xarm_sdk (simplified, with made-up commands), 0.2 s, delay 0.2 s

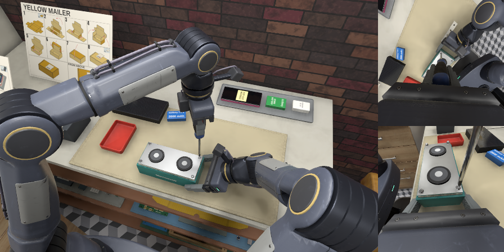R 411 -36 826, -3 81 -58, 100 4 0, 90. L 445 -40 1028, 0 0 -100, -84 -54 0, 29. Base. Camera 69 -184 1542, 56 25 -79, 37 -93 -4
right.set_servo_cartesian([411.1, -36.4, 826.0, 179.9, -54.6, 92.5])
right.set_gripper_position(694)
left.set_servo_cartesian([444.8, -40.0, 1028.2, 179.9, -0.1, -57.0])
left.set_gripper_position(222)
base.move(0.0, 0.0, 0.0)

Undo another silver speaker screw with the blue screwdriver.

right.set_servo_cartesian([410.3, -35.3, 824.6, 180.0, -54.4, 92.7])
right.set_gripper_position(617)
left.set_servo_cartesian([445.9, -40.9, 1028.6, 179.8, 0.0, -107.3])
left.set_gripper_position(3)
